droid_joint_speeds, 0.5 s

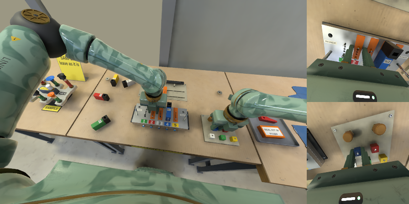R joints 97 62 -111 128 99 -86 94, 371 -262 31, 0 0 -100, 0 -100 0, 19. L joints 109 15 -119 107 112 -73 109, 416 42 46, 0 0 -100, -1 -100 0, 28. Torso joints 292. Base. Camera 156 9 497, 57 7 -82, 13 -99 0

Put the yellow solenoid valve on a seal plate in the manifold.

[0.25, -0.05, 0.08, 0.08, 0.37, -0.21, 0.13, 1.00, 0.08, 0.24, 0.14, 0.02, 0.19, -0.23, -0.77, 0.75, 0.000, 0.000, 0.000, 0.000]
